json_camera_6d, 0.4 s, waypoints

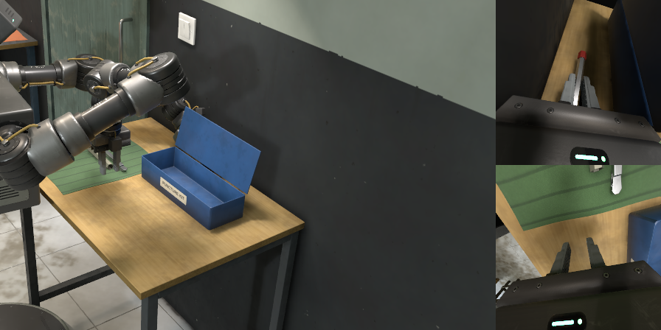R -400 10 1711, -10 87 48, 77 -23 59, 31. L -136 -16 1900, 49 83 -27, -75 25 -61, 14. Base. Camera 934, 10 -87 -48
{"right": {"position": [-0.400, 0.010, 1.711], "rotation": [-0.626, -0.430, 0.650, 0.773, -0.231, 0.591], "gripper": 0.031}, "left": {"position": [-0.136, -0.016, 1.900], "rotation": [0.437, -0.502, -0.746, -0.755, 0.246, -0.608], "gripper": 0.014}, "base": [0.000, 0.000, 0.000]}

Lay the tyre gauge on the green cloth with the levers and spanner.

{"right": {"position": [-0.401, 0.010, 1.711], "rotation": [-0.626, -0.430, 0.651, 0.773, -0.231, 0.591], "gripper": 0.031}, "left": {"position": [-0.261, -0.081, 1.955], "rotation": [0.427, -0.503, -0.751, -0.771, 0.231, -0.593], "gripper": 0.000}, "base": [0.000, 0.000, 0.000]}
